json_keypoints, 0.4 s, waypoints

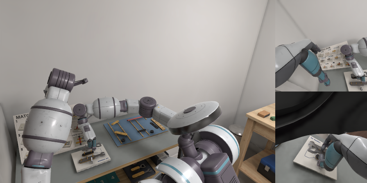R 697 220 68, -1 -4 -100, -96 29 0, 8, tips 24 37 133, 26 76 135, 9 55 79. L 659 398 449, 24 -8 -97, -97 -4 -24, 119, tips 22 14 152, 30 -130 154, 6 -130 154. Base. Camera -163 690 884, 64 -65 -40, -70 -71 3
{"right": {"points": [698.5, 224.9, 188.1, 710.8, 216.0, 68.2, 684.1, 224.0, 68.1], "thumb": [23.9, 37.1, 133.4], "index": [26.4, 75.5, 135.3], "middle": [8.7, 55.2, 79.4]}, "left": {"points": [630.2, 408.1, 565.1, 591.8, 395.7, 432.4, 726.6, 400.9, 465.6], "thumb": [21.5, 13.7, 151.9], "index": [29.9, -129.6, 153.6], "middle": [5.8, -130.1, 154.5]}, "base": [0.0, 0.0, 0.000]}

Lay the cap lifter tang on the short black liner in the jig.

{"right": {"points": [698.0, 224.7, 176.8, 707.2, 218.1, 56.9, 688.1, 223.8, 56.8], "thumb": [25.2, 50.3, 127.4], "index": [28.4, 62.4, 128.7], "middle": [8.7, 54.7, 79.6]}, "left": {"points": [630.2, 406.8, 565.3, 591.8, 394.5, 432.6, 726.6, 399.6, 465.9]}, "base": [-0.1, -0.2, 0.000]}
